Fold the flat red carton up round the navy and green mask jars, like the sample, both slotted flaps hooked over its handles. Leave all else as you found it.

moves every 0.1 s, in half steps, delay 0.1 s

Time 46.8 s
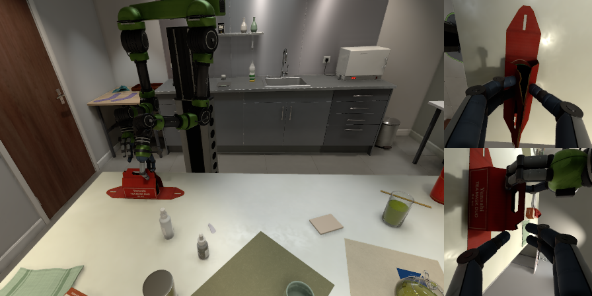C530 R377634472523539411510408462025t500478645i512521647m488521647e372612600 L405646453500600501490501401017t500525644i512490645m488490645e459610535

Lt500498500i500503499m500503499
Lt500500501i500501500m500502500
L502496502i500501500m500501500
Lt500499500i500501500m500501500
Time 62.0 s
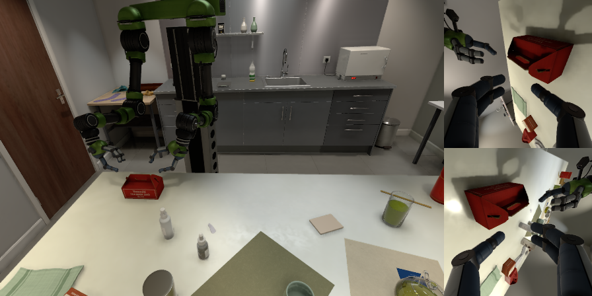C530 R366632458577552463558419508048t500467646i512532647m488532647e359604561 L421632452417552479556581482049t500533645i512468647m488468647e471612550

R402464528 L601464511
R431478522 L571478509
R462488513 L540488505
hold
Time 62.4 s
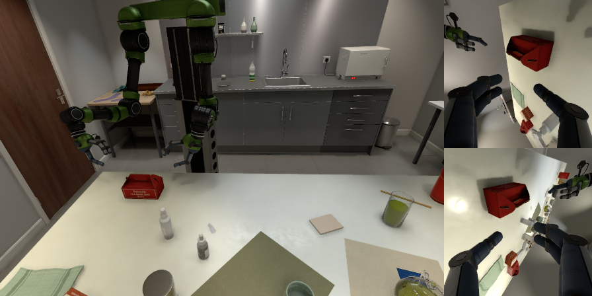C530 R352626462577552463558419508051t500465646i512534647m488534647e354603560 L435627454417552479556581482051t500535645i512466647m488466647e471612550

hold
hold
hold
hold
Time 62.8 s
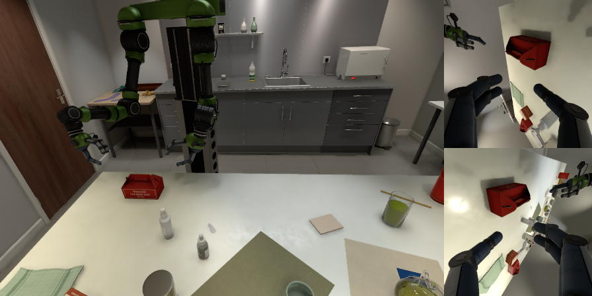C530 R351626462577552463558419508051t500465646i512534647m488534647e354603560 L436627454417552479556581482051t500535645i512466647m488466647e471612550

hold
hold
hold
hold
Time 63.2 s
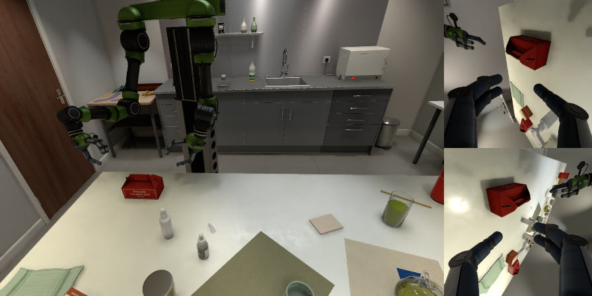C530 R351626462577552463558419508051t500465646i512534647m488534647e354603560 L436627454417552479556581482051t500535645i512466647m488466647e471612550

hold
hold
hold
hold
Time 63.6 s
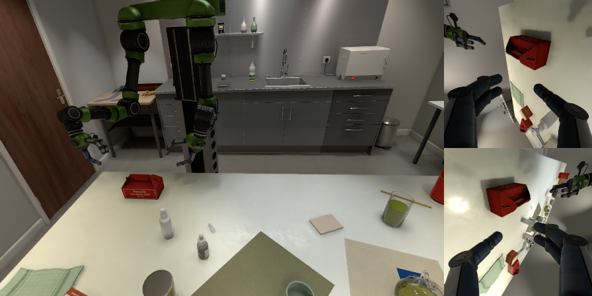C530 R351626462577552463558419508051t500465646i512534647m488534647e354603560 L436627454417552479556581482051t500535645i512466647m488466647e471612550

done
